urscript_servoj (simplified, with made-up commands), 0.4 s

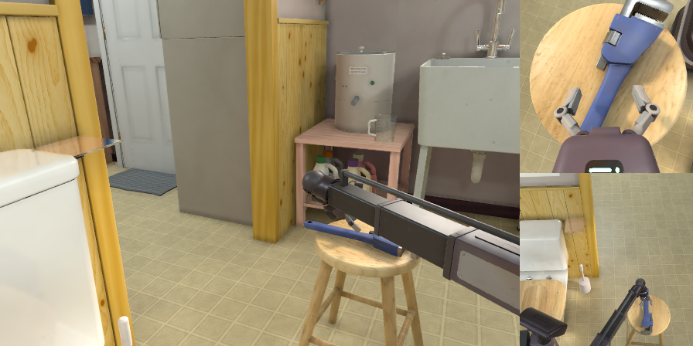R joints -54 176 164 -38 -113 -64, 581 533 555, 22 -65 -72, -95 -33 0, 70. Torso joints 196. Camera -566 349 1120, 86 38 -32, 40 -92 -3
servoj([-0.9351, 0.176, 0.164, -0.6653, -1.9751, -1.1115])
rq_move(1)
set_torso([0.196])

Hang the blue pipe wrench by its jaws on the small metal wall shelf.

servoj([-0.9196, 0.176, 0.164, -0.5915, -1.9726, -1.0190])
